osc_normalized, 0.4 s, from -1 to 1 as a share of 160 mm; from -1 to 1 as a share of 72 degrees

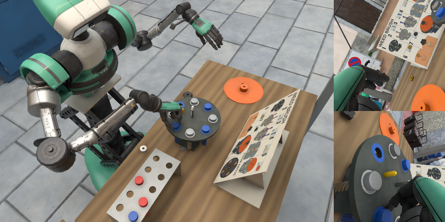R 478 -10 163, 41 -14 -90, 33 95 0, 16, tips 14 25 124, 15 66 125, 7 45 62, -10 43 55, -22 42 51. L 419 450 253, 47 17 -87, -80 51 -33, 96, tips 15 12 123, 21 -106 124, 4 -106 125, -13 -107 122, -28 -104 102. Base. Camera 805 -538 966, -37 54 -76, 86 51 -5

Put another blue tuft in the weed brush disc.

[0.000, 0.000, 0.000, 0.000, 0.000, 0.000, 0.58, -0.008, -0.060, 0.008, -0.008, 0.067, 0.009, 0.000, 0.000, 0.000, 0.000, 0.000, 0.000, 0.000, 0.000, 0.000, 0.000, 0.000, 0.000, 0.000, 0.000, 0.000, -1.00, 0.000, 0.000, 0.000, 0.000, 0.000, 0.000, 0.000, 0.000, 0.000, 0.000, 0.000, 0.000, 0.000, 0.000, 0.000, 0.000, 0.000, 0.000]
